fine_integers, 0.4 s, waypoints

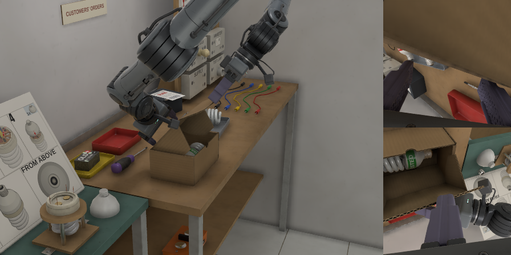R 317 -18 237, 48 44 -76, -32 89 31, 0. L 473 2 121, 9 -76 -64, 33 63 -70, 85. Base. Camera -236 1160 661, 44 -82 -37, -88 -47 0
31723,-1837,23747,-2921,24991,5406,0,47306,227,12095,3925,26375,-11976,8543,0,0,0

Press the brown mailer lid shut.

31902,-2103,18612,-3123,22779,4999,0,46989,173,12027,3984,26411,-12023,8488,-4,11,2
